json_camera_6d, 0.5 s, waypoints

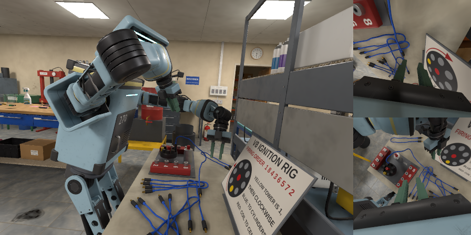R -7 -40 797, 32 82 48, 69 15 -71, 21. L 187 184 819, -20 96 -21, 93 11 -35, 29. Base. Camera 455, 5 -99 -16
{"right": {"position": [-0.007, -0.040, 0.797], "rotation": [0.652, -0.558, 0.514, 0.689, 0.151, -0.709], "gripper": 0.021}, "left": {"position": [0.187, 0.184, 0.819], "rotation": [0.314, 0.270, 0.910, 0.928, 0.115, -0.354], "gripper": 0.029}, "base": [0.000, 0.000, 0.000]}

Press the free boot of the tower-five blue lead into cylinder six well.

{"right": {"position": [0.013, -0.068, 0.682], "rotation": [0.677, -0.457, 0.577, 0.698, 0.148, -0.701], "gripper": 0.021}, "left": {"position": [0.150, 0.229, 0.803], "rotation": [0.042, 0.343, 0.938, 0.996, 0.059, -0.066], "gripper": 0.019}, "base": [0.000, 0.000, 0.000]}
